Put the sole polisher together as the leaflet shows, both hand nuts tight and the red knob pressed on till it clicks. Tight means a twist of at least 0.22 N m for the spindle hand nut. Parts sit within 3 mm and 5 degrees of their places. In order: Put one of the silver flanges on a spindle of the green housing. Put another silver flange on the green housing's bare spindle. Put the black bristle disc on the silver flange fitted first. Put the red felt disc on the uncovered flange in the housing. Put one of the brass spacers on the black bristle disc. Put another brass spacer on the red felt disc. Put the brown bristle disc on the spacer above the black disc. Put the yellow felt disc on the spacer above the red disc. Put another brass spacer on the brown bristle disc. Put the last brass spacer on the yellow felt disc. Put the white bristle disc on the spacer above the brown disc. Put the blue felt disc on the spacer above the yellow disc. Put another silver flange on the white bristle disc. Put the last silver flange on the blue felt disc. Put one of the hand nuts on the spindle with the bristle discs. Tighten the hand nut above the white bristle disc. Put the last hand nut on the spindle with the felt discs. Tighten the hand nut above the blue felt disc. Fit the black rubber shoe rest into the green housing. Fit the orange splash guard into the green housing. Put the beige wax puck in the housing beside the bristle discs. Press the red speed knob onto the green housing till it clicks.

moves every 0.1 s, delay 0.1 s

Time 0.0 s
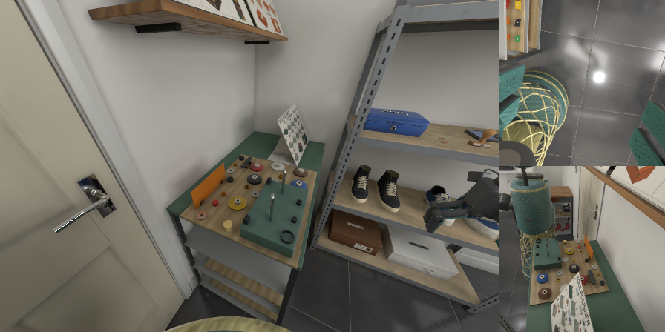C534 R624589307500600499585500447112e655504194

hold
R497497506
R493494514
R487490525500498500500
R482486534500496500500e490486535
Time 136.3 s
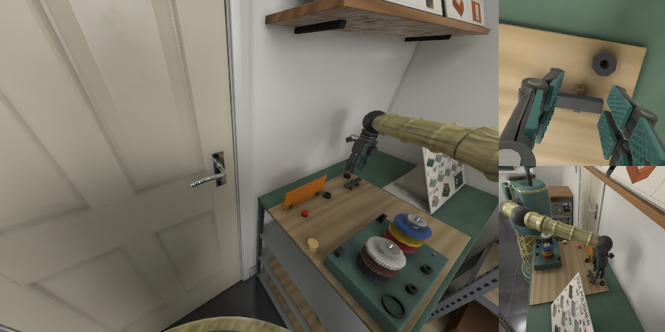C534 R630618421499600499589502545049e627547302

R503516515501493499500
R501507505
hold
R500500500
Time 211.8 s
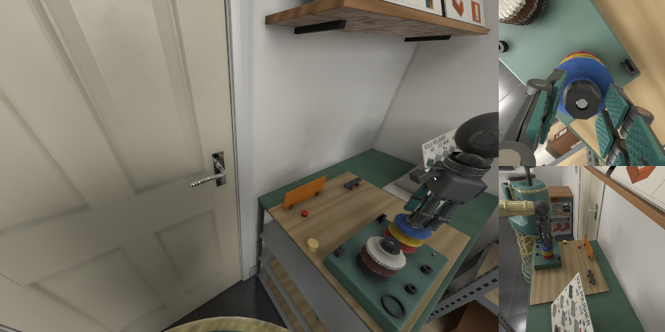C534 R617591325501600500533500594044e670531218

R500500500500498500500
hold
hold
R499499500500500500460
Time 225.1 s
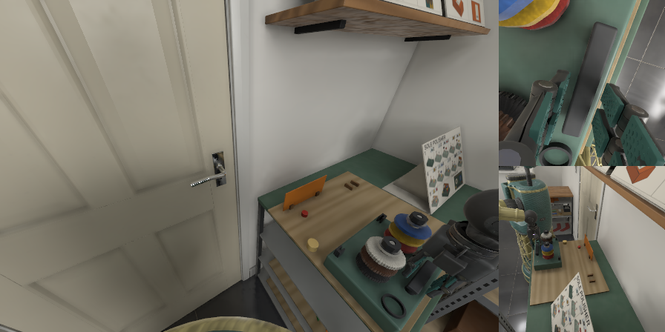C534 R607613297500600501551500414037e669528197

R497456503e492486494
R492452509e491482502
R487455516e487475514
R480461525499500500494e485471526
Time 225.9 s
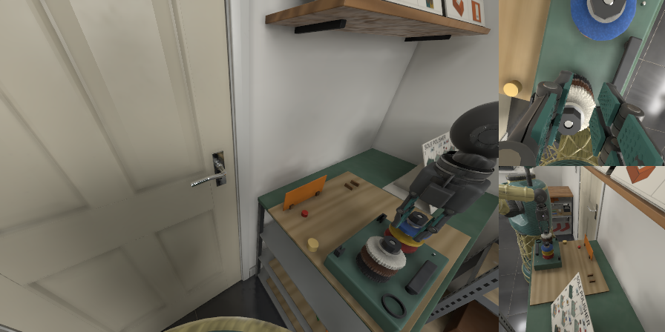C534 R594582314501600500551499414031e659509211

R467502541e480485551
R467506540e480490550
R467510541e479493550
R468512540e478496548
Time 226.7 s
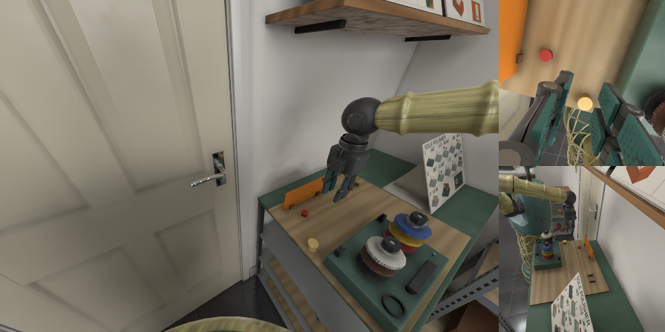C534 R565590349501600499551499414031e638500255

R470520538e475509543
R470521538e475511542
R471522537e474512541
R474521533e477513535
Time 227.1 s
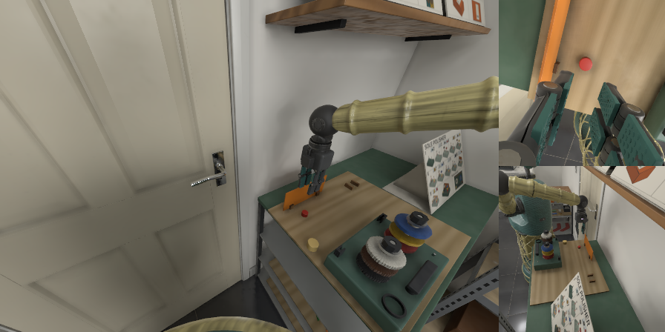C534 R552598365501600499551499414031e627504275

R481518524
R489511514
R496505506
hold
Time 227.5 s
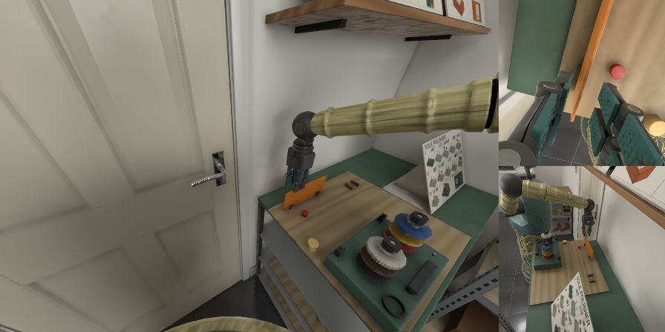C534 R545605374501600500551499414031e618508287

hold
hold
R509502505
R519505511500500501500
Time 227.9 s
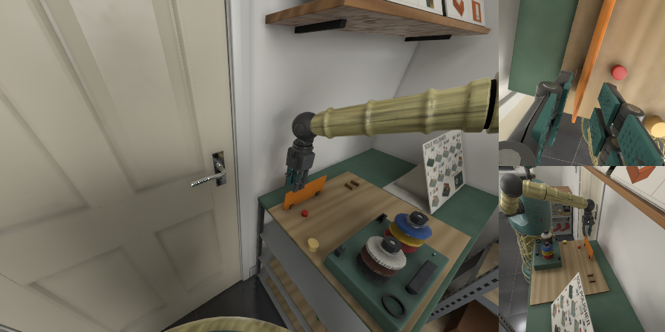C534 R545605375501600500551500414031e618508287

R528508516e514514500
R533510518e514516501
R529514516e511514502
R521516512e507512504
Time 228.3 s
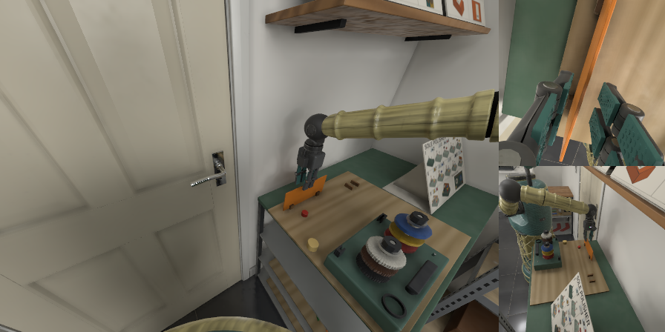C534 R558609382499600500551500414031e623514288

R510519506e504511505
R502519502e501509505
R499514500e500505504
R499507499e500502502
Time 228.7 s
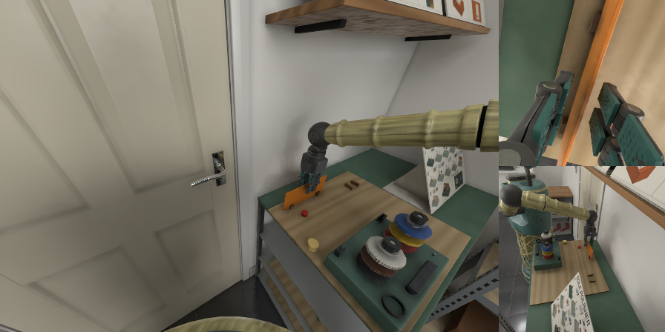C534 R562617384499600500551500414031e625519290

R500502499
hold
R500499500500500500470
hold
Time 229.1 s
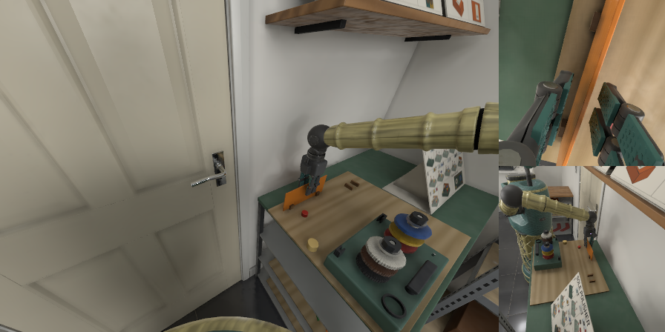C534 R562618384499600500551500414030e625519290

R500500500
hold
hold
hold
R500488500
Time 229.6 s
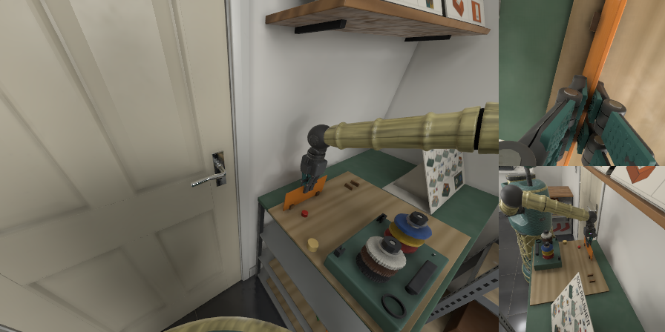C534 R562618384499600500551500414004e625519290

R500475500e499489493
R500468498e500488491
R500469494e501487488
R503473479e508483479
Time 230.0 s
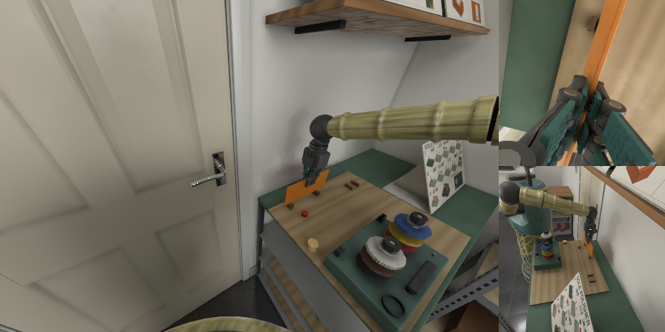C534 R562608384499600500551500414004e625516288

R505478463e516482469
R507482453e519482463
R507487450e520485461
R507490449e521487460
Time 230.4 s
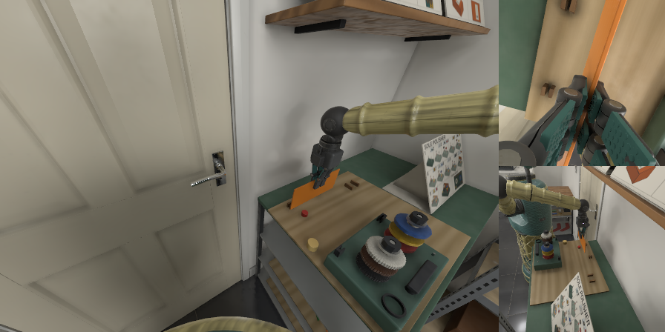C534 R564599367500600501551501414004e630508275

R508492448e520489460
R508493448e519490459
R508494447e518492459
R508495447e518495458
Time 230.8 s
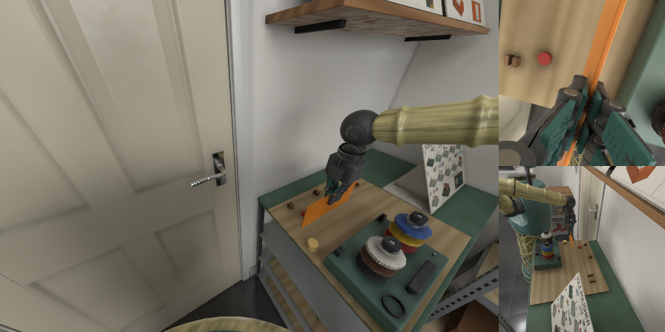C534 R568596344499600501551501414004e639502257

R507496449e517497459
R506498459e513499467
R504499471e509500476
R502500486e504501489
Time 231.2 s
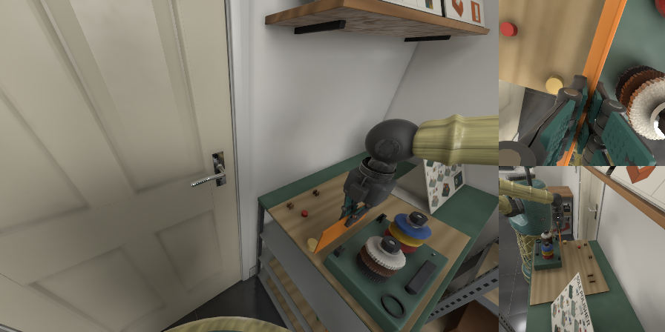C534 R571594325499600501551501414004e647501239

hold
hold
hold
R508500503501500499500
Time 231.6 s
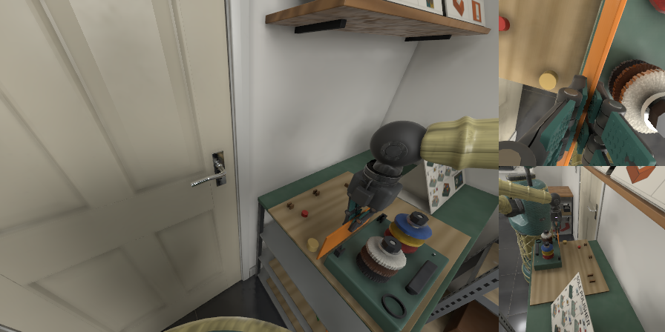C534 R571594322499600500551500414004e648501236

R517500507501500498500
R523500509e507506494
R526500510501500498500e509508494
R527500511e508507494
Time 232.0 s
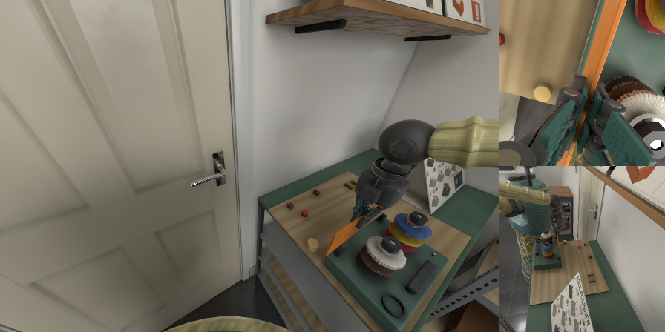C534 R579594325501600501551500414004e649502234

R526500511501500498500e506506494
R523500509e505505495
R518501507501500498500e504504496
R510502504
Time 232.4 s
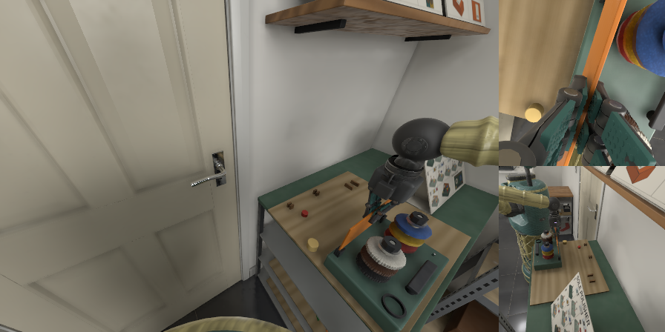C534 R590595330503600502551500414004e653506232

R503503502
R499502502
R498502502
R498501503
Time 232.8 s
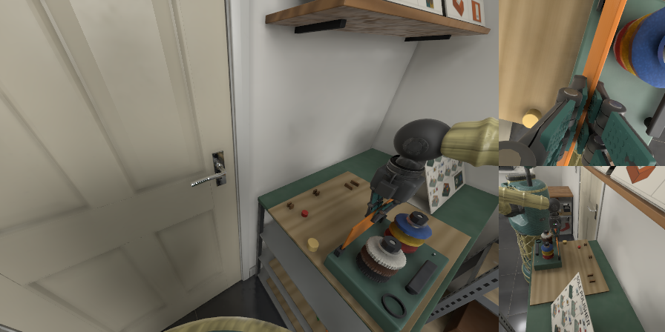C534 R592596331503600502552500414004e653506232

R497501503
R498501502
R499501500
R500501498
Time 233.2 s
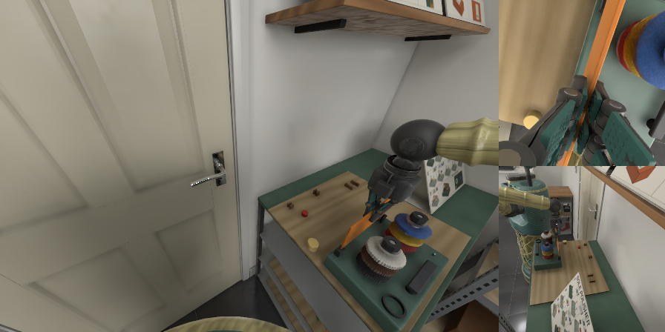C534 R591596332504600502552499414004e653506234

R500503497
R499503497500501500500
R498503497
R499502498499500501500
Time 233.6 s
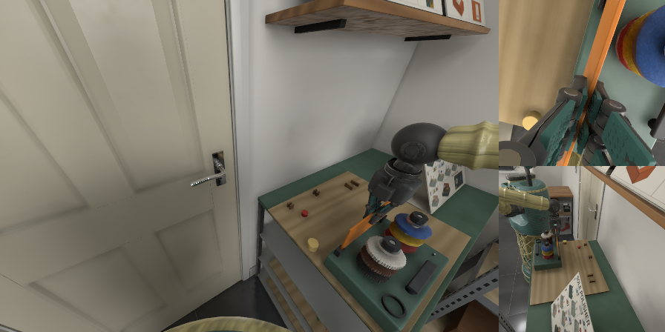C534 R591598330504600503551500414004e653506233

hold
R500500501499499501500
R499500501
R499501501500498500500
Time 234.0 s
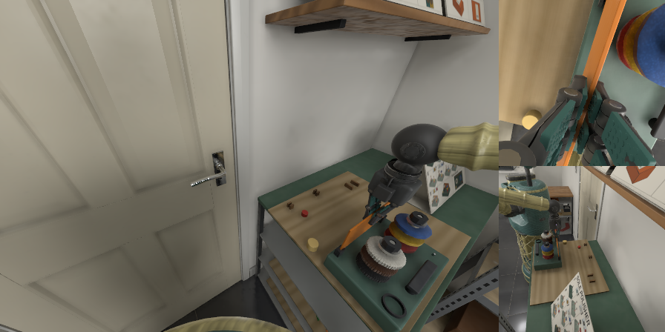C534 R591598331503600502551500414004e653507233

R499501502500498501500
R499500501
hold
R500500500499500501500
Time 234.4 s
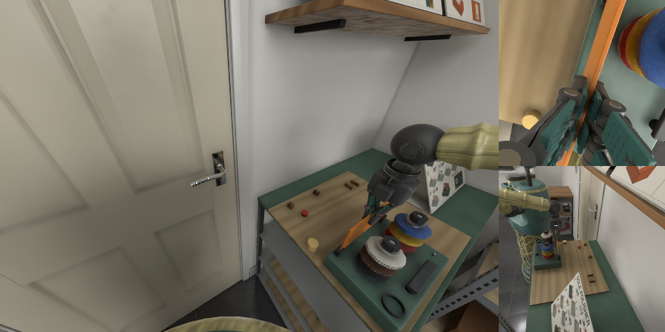C534 R591598331502600502552500414004e653507234

R502501500499500502500
hold
R501500499
hold
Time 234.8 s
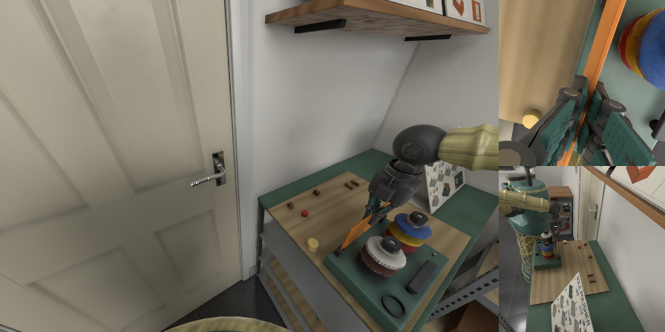C534 R591599331500600501551501414004e654508233

hold
R500507500499500500500e503505504
R500513500
R500513501
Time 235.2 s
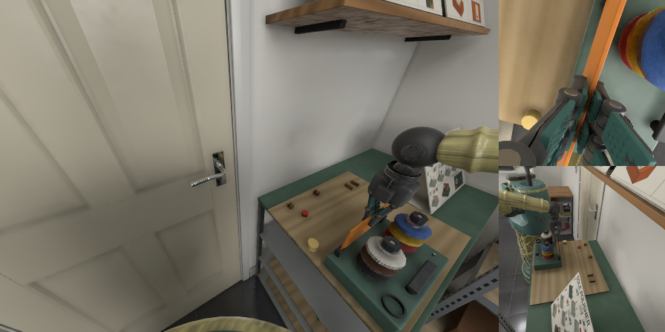C534 R592601331500600500551500414004e655509234

R500507500
hold
R500502500
hold
hold
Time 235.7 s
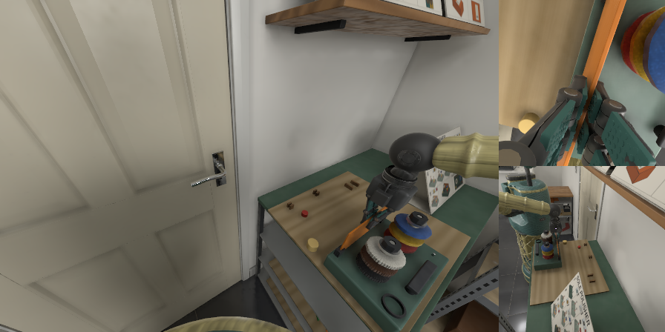C534 R592604331500600500551500414004e655510235

R500502500501500500522
hold
hold
hold
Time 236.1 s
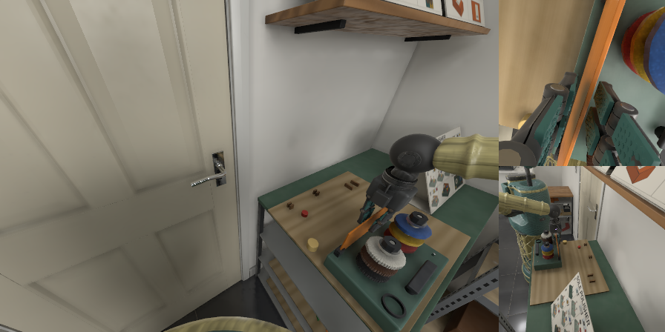C534 R592604331500600501551501414029e655511235

hold
hold
R500495500
R499486500
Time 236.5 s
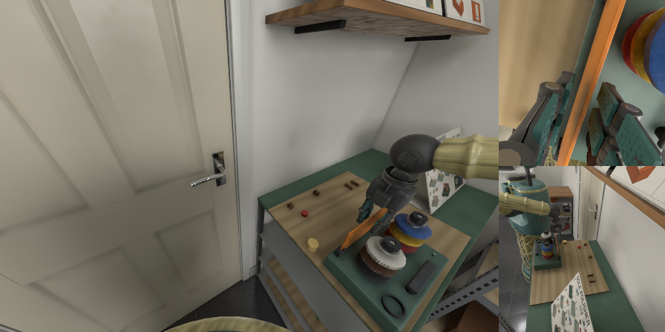C534 R592604331500600501551501414028e655510235

R498474498e497493493
R496464496e496490489
R493460492500500500540e494487486
R489459488499500500540e492485485
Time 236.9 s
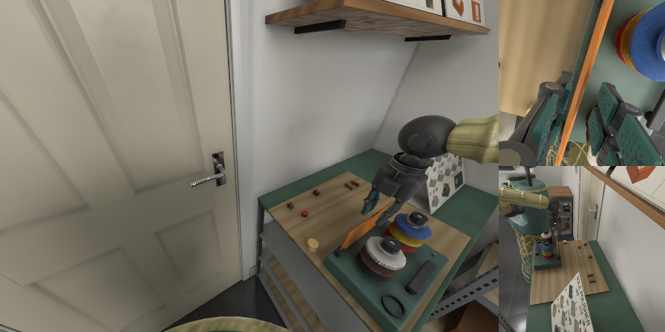C534 R591591330500600501551501414029e654507231

R486460485499500500540e492485485
R485463484500500500526e493486484
R486471484e493488487
R488482486e495492491
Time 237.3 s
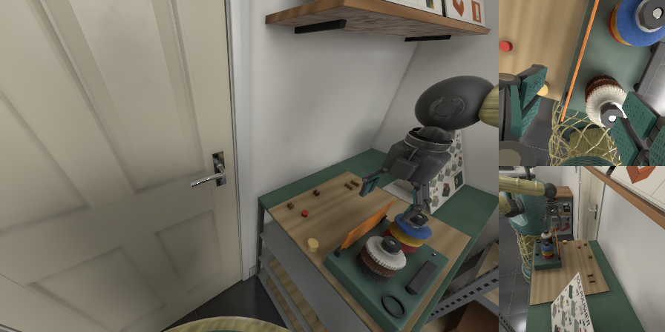C534 R585574323500600501551501414080e651501224

R491491491499500500500e497496495
R496497496
hold
hold
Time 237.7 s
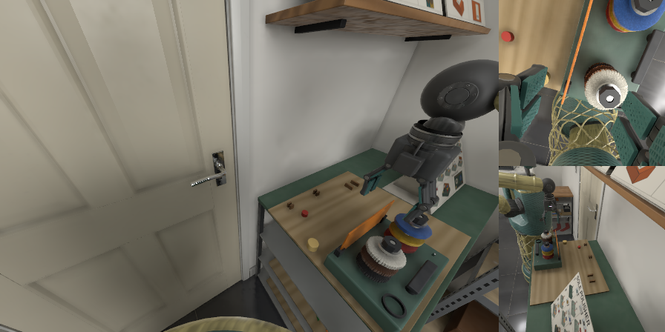C534 R582571319500600500551500414080e650498221

B500500499
B500500489
B500500472
B500500456
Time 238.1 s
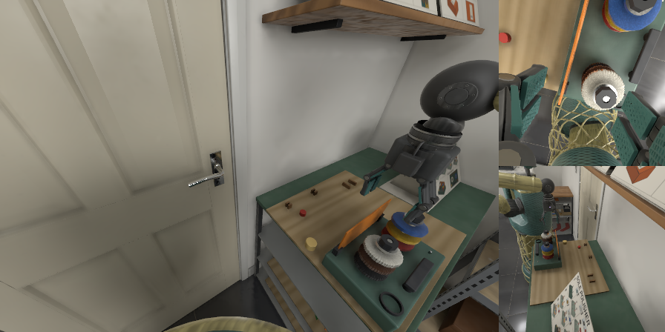C534 R582571319500600500551500414080e650498222

R501499498 B500500447
B500500446
B500500452
B500500466
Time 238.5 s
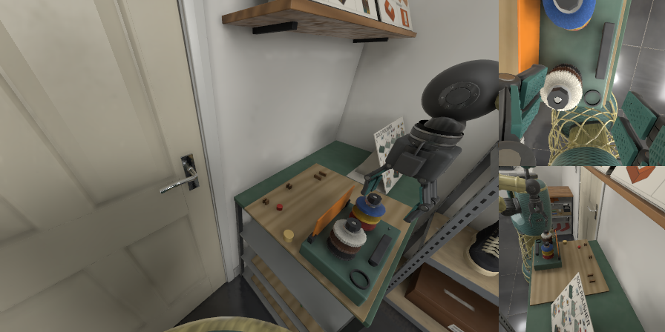C534 R582571319500600500551500414080e649498224

B500500485
R498500502
hold
hold
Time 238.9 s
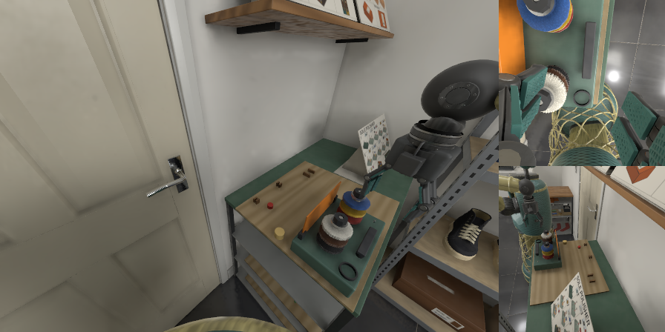C534 R582571319500600500551500414080e650498220

hold
hold
hold
R488502504
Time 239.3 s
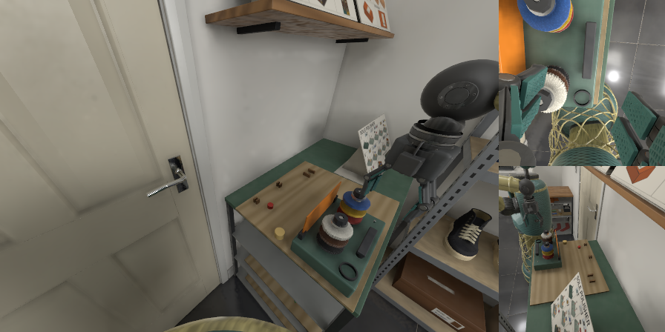C534 R582571319500600500551500414080e649498221

R475504509500501500471
R462506515500505500500e479485531
R454508518500509500500e473483537
R451511519500512500500e467481539
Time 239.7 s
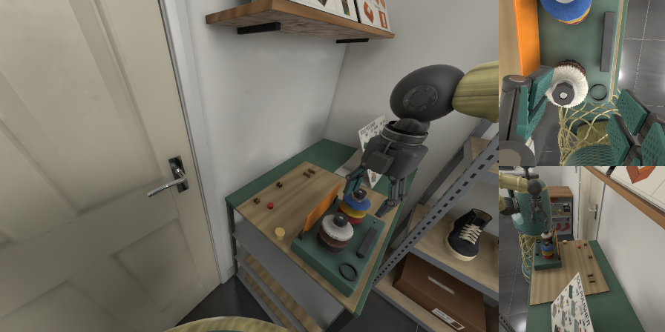C534 R570573324500600500546500411057e644494229

R451512519500514501500e464481538
R451514518500515501500e463483537
R451516518501516501500e461485537
R452519518501515501500e460488536
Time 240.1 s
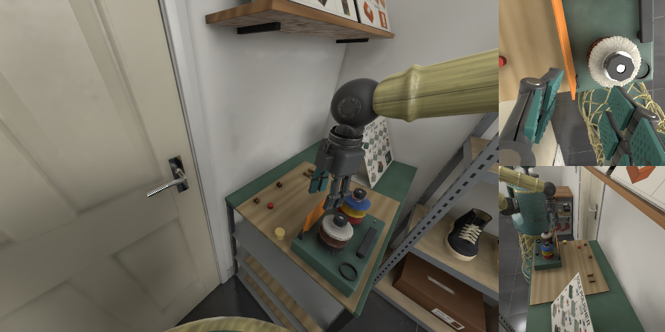C534 R548579332500600499526499404051e628485246

R455523517501515501500e459491535
R462530515500515501500e463495533
R470536511500515501500e467498531
R483544507501515501500e474501526
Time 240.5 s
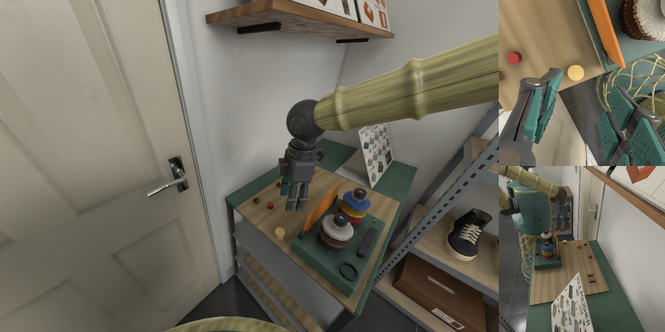C534 R530591339500600499504499400051e610481262

R494549502501514500500e480504522
R500552500501514500500e482506521
R501550500501513501500e481506521
R500541500501509501500e483505518
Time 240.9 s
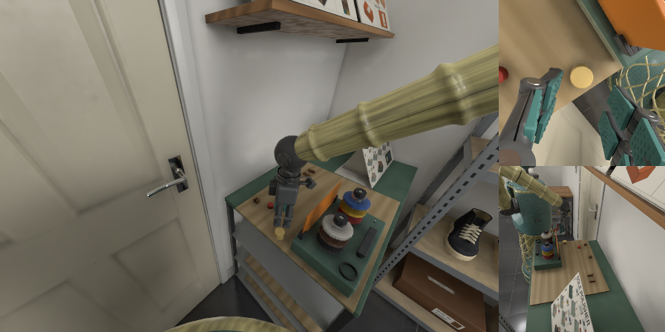C534 R527612340500600500482500402051e599483273

R500529499500505500500e482501512
R501515499e487498506
hold
hold
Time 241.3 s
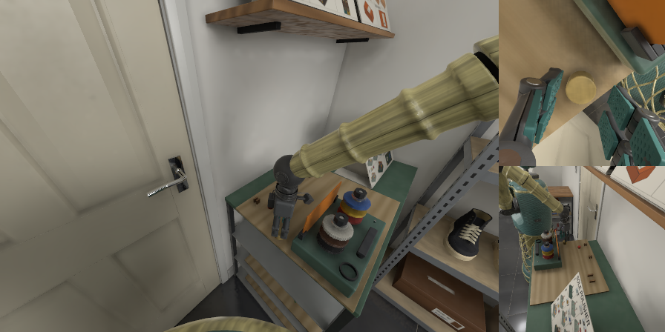C534 R528623340500600499475499403051e592484279

hold
hold
hold
R500507501501500500500e488497501
R501515501e479495504
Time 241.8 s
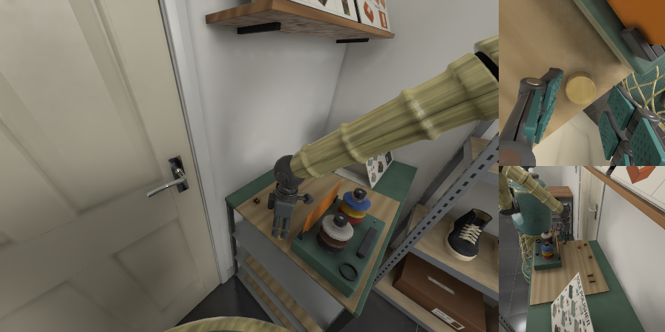C534 R528623340500600500475500403051e592484279

R501517501e483499507
R501514501
R501509500
R500504499
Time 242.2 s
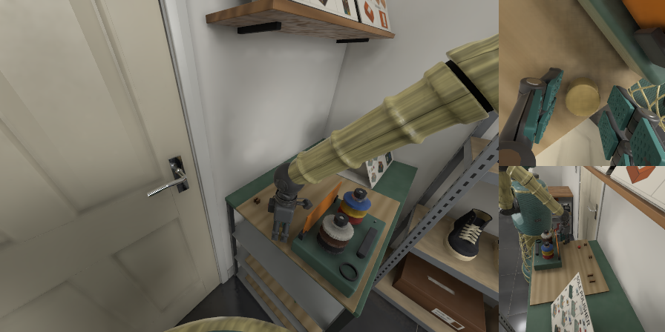C534 R528630340500600500475500403051e585483282

hold
hold
R500500500500500500460
R499500500500500500460
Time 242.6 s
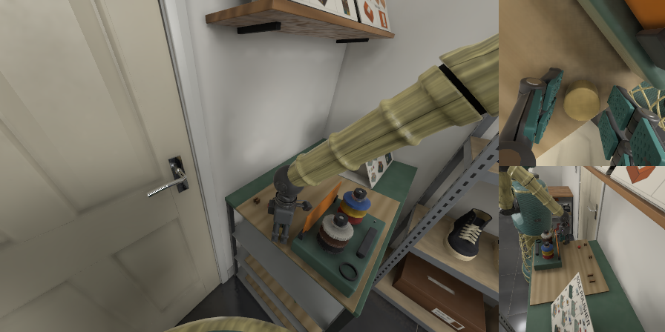C534 R528631340500600500475500403051e584483282

R499500500500500500460
R500500500500500500467
hold
hold
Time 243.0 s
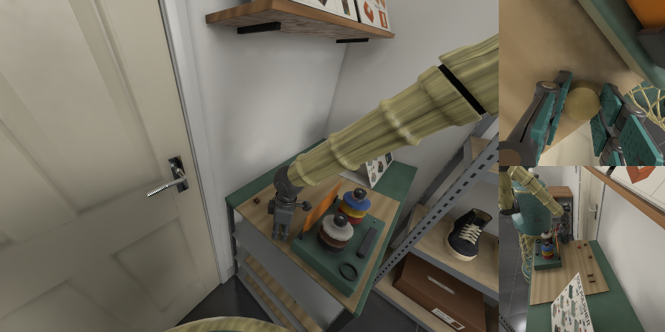C534 R528631340500600500475500403033e584483282

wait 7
R500487500
R501473500
R501459499e516487476
R500451499e519487472
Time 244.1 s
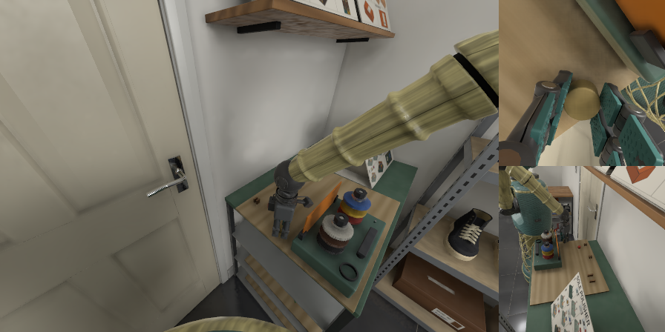C534 R528625340500600501475501403033e586481278

R501447500500499500500e518487470
R501447498499496500500e518489471
R504452492499485500500e526495473
R509459485500474500500e537502475
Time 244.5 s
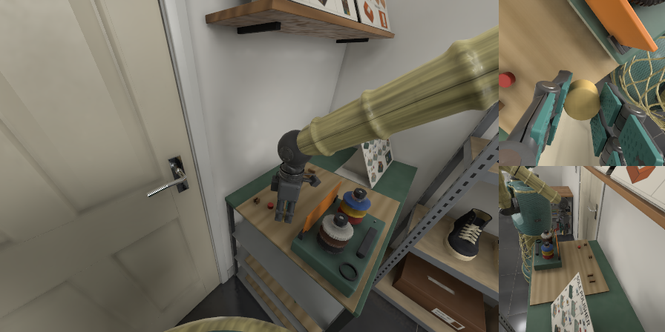C534 R529602340500600501478501402033e594475265

R514468478500467500500e544508475
R517478471499463499500e546513477
R519489468499463499500e546518479
R520499467499463499500e545520480
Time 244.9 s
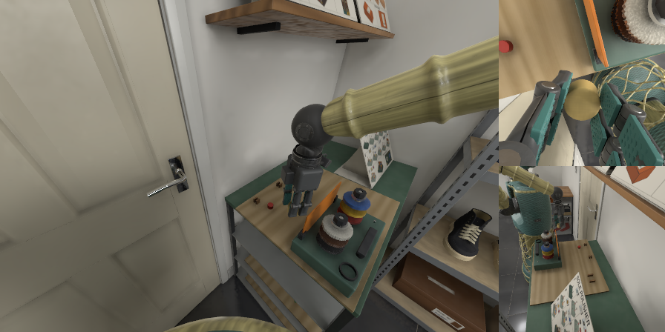C534 R534588330500600501525501403033e611478254

R520508466499462499500e543524484
R518515467499463500500e541527488
R516523471499463500500e537528493
R515528475500463499500e533529499
